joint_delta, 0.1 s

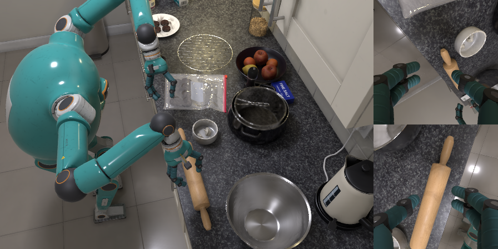R joints 139 122 -95 113 -90 95 -1, 406 -526 1057, 27 -22 -94, -92 -33 -19, 49, tips 0 -34 146, 12 32 147, -12 32 147. L joints 144 38 -86 103 -69 52 64, 395 -171 1064, 12 -50 -86, 82 -43 37, 48, tips 0 33 146, 12 -32 147, -12 -32 147. Torso joints 407. Camera 266 -1064 2038, 15 60 -79, 97 -24 0

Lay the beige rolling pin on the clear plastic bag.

R463486489408466499516499t500499500i500501500m500501500 L496410487392535498583501t500500500i500500500m500500500
